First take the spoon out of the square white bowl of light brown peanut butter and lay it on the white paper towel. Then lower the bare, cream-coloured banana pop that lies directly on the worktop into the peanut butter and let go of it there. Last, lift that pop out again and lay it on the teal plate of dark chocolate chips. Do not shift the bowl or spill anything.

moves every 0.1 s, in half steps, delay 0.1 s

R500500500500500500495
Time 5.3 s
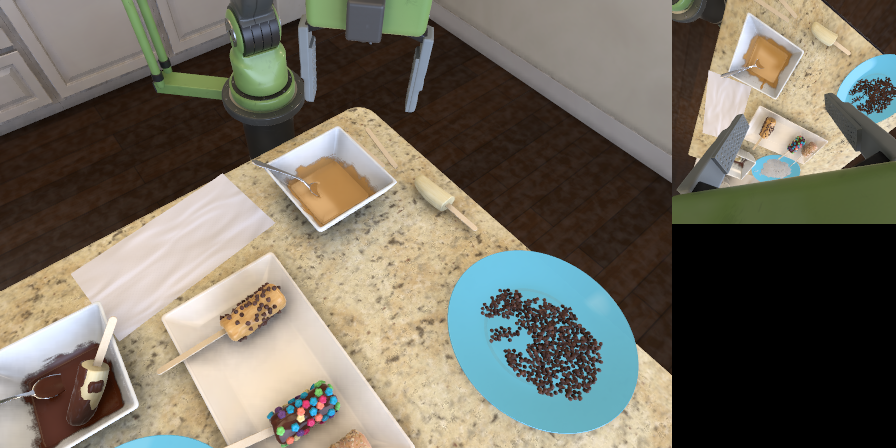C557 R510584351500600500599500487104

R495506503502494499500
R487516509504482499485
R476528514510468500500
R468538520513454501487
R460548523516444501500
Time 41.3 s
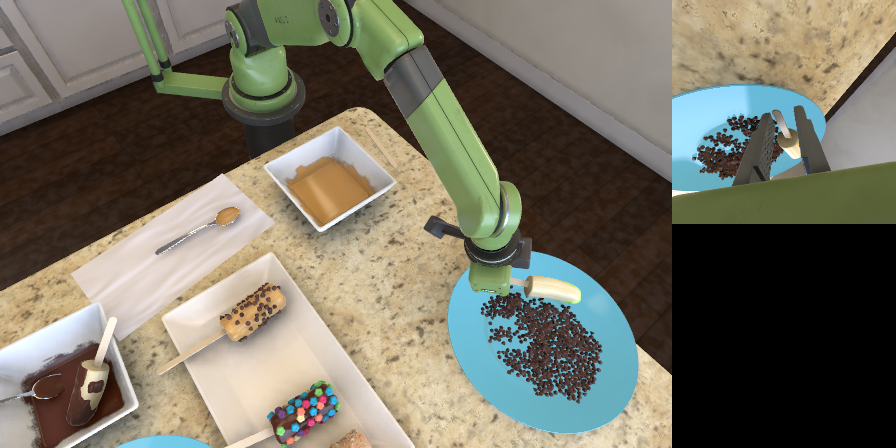C557 R567649326538592511523479595029

R468436510496502508519
R461432532490504514500
R455434551486506522522
R455440558484506526500
R461450553484504523510
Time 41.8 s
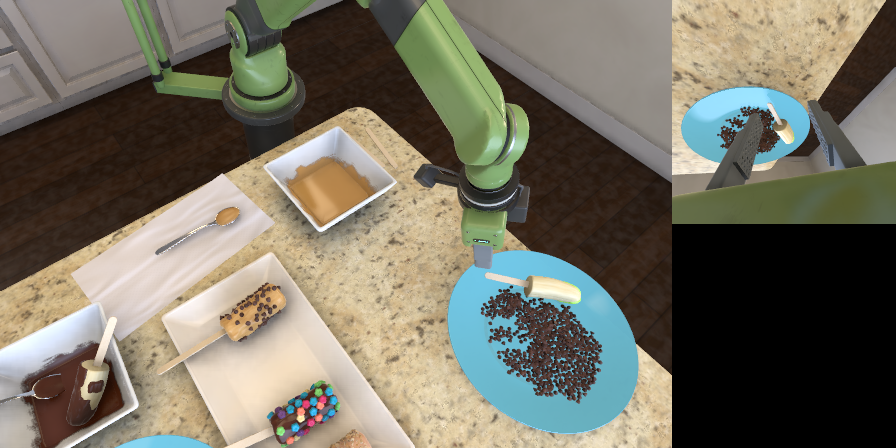C557 R558632334528596503528489595064

R472464541488504518500
R480474528494502512500
R487488514
R496496505499500503500
R500500500
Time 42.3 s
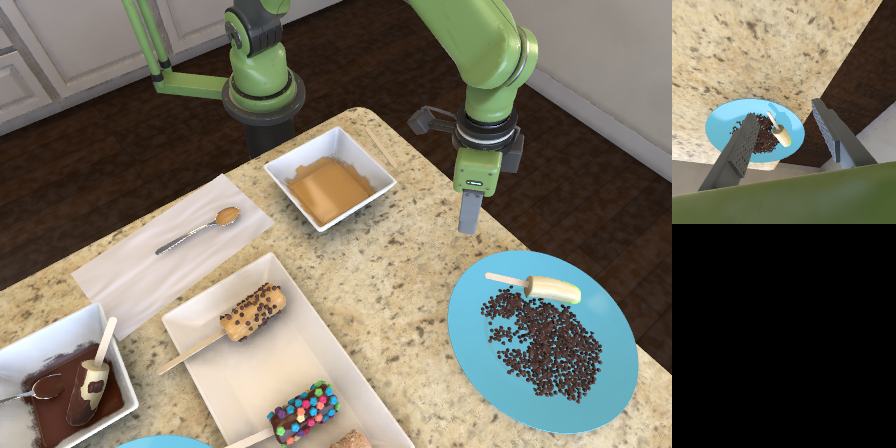C557 R552625341517598495531500595070

hold
hold
hold
hold
hold
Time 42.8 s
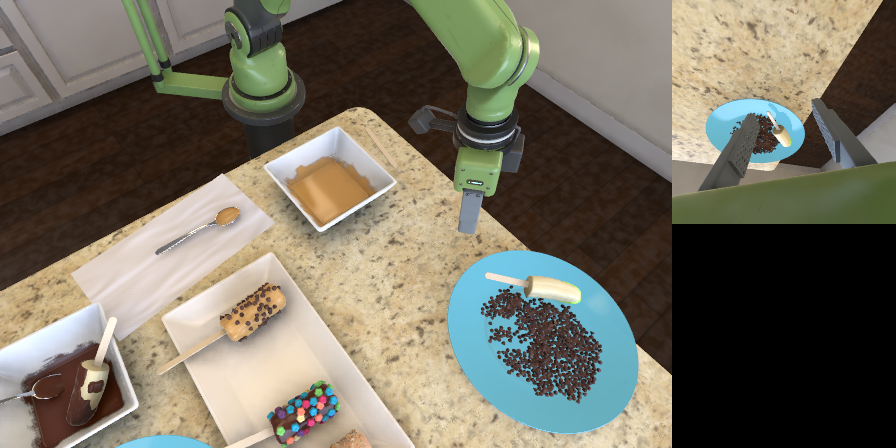C557 R552625341517598495531500595070

hold
hold
hold
hold
hold
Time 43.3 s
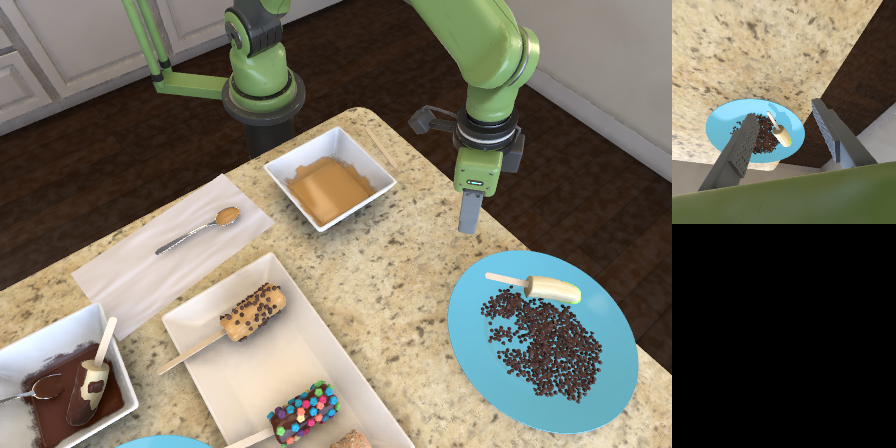C557 R552625341517598495531500595070

hold
hold
hold
hold
hold
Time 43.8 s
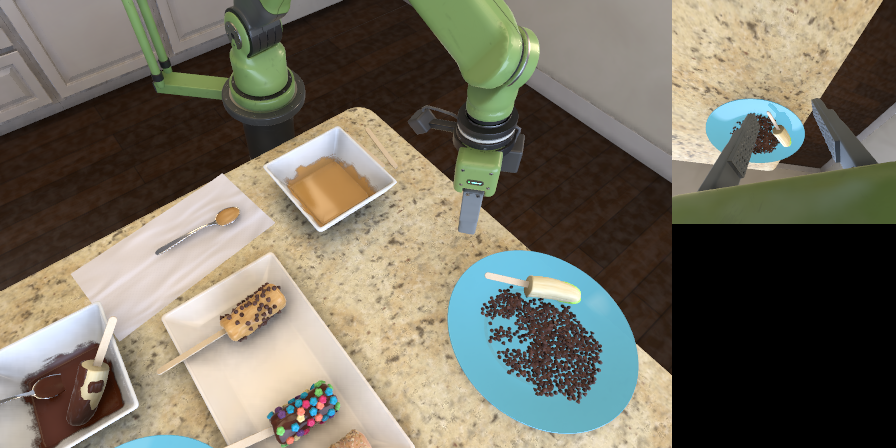C557 R552625341517598495531500595070

hold
hold
hold
hold
hold
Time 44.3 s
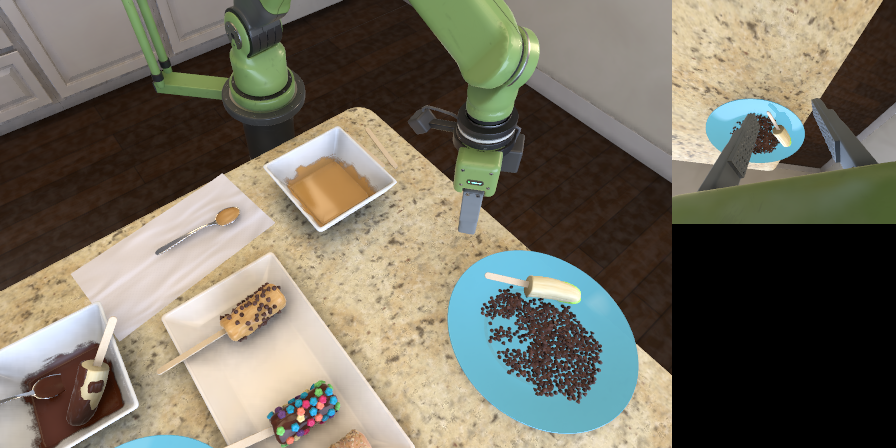C557 R552625341517598495531500595070

hold
hold
hold
hold
hold
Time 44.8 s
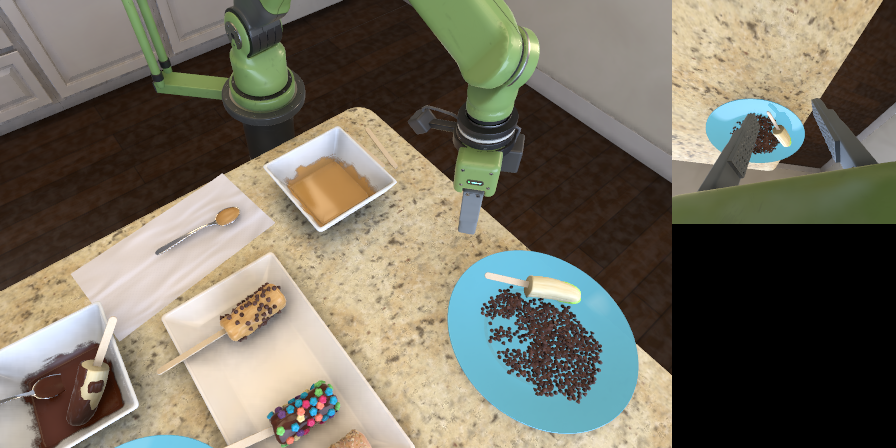C557 R552625341517598495531500595070

done
